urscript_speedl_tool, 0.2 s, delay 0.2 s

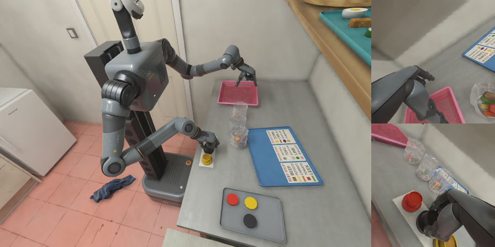R 32 733 573, 0 100 1, 100 0 9, 35, tips 17 21 124, 26 72 125, 6 72 124, -13 42 58. L 311 592 924, 0 100 0, -100 0 8, 69, tips 17 13 122, 29 -101 125, 6 -44 75, -13 -40 66. Base. Camera 780, -9 69 72, 99 13 0

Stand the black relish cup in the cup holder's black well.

speedl(in_tool([0.000, 0.000, 0.023, 0.00, 0.00, 0.00]), a=5) # right
rq_move(201) # right
set_thumb([0.000, 0.000, 0.000]) # right
set_index([0.000, 0.000, 0.000]) # right
set_middle([0.000, 0.000, 0.000]) # right
set_ring([0.000, 0.000, 0.000]) # right
speedl(in_tool([0.000, 0.000, 0.000, 0.00, 0.00, 0.00]), a=5) # left
rq_move(71) # left
set_thumb([0.000, 0.000, 0.000]) # left
set_index([0.000, 0.000, 0.000]) # left
set_middle([0.000, 0.000, 0.000]) # left
set_ring([0.000, 0.000, 0.000]) # left
set_base([0.000, 0.000, 0.00])
